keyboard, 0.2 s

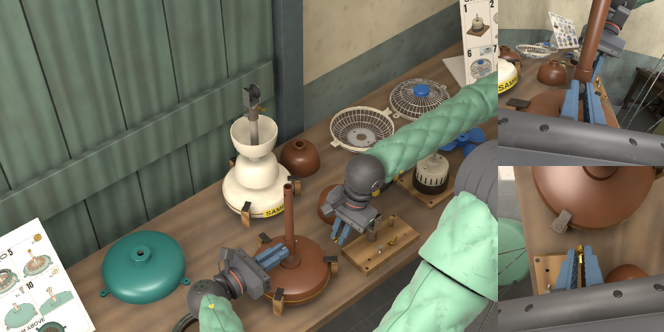R 134 1352 1110, -25 97 -4, -74 -16 65, 11. L -4 1315 1043, 79 0 61, 61 0 -79, 9. Camera 1440, -4 70 71, 100 6 0

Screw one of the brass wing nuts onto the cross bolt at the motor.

R> a18 r12 s2 k7 q2 j12 x11 L> f1 x9
